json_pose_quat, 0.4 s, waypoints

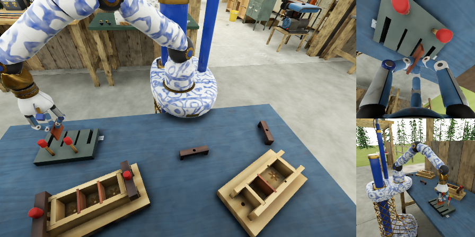R 261 -509 107, 1 0 -100, 1 -100 0, 2, tips 0 -11 146, 6 5 144, -6 5 144. Base. Camera 721 -135 570, -68 15 -72, 17 99 4
{"arm": {"position": [0.261, -0.509, 0.107], "rotation": [0.001, 1.000, 0.007, 0.004], "gripper": 0.002, "thumb": [0.000, -0.011, 0.146], "index": [0.006, 0.005, 0.144], "middle": [-0.006, 0.005, 0.144]}, "base": [0.000, 0.000, 0.000]}

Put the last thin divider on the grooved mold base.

{"arm": {"position": [0.284, -0.451, 0.190], "rotation": [0.000, 0.990, 0.144, 0.001], "gripper": 0.005, "thumb": [0.000, 0.007, 0.136], "index": [-0.010, -0.006, 0.132], "middle": [0.011, -0.007, 0.131]}}
